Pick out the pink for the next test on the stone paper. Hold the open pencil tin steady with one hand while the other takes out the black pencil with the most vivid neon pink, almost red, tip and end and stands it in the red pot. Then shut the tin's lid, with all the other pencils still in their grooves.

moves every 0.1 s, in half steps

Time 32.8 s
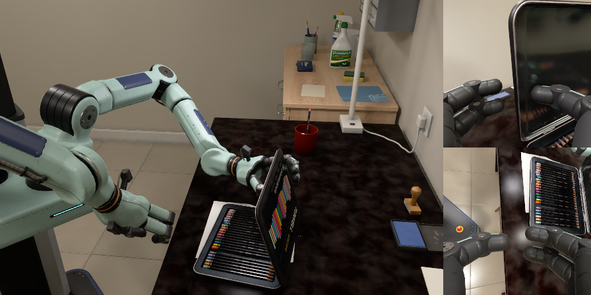C529 R459661435531585543594479473020t500478659i515520660m485520660e365553390 L547667495575490435436513424042t500533659i515469660m485469660e445629599

L496490499521532497500t500504501
L495492496520534496500t500502500
L495490496521534494500
L495490496521532494500t500501499
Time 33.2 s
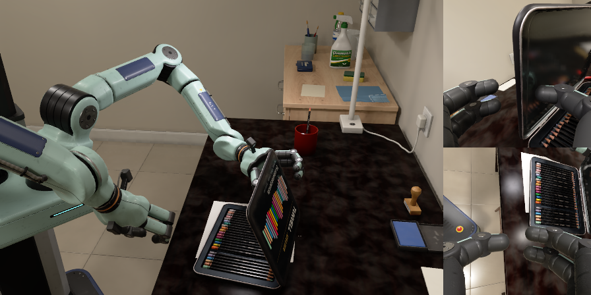C529 R459661435531585543594479473020t500478659i515520660m485520660e365553390 L545666494560498420423524441049t500537660i515465660m485466660e452611596

L495490496519532493500t500500498
L495492496518532492500
L494494495516532490500
L491494495515532486500
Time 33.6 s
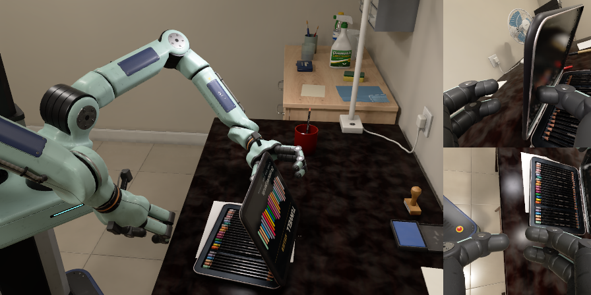C529 R459661435531585543594479473020t500478659i515520660m485520660e365553390 L544665493538508408413536467049t500537658i515465660m485466660e459599588

L490496494515532483500t500499500
L487496494513532482500e525494477
L484496494512530484500
L483498495512530484500
